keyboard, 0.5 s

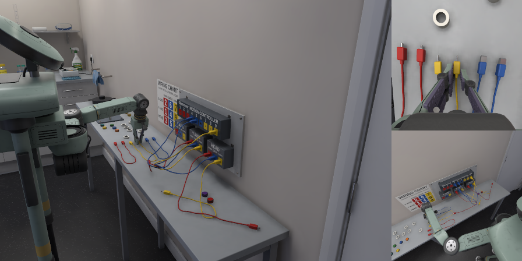R -317 656 1654, -14 97 22, 86 1 51, 14. Base. Camera 678, 0 34 94, 100 -1 0

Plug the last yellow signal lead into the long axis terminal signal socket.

> r54 s5 e3 x14
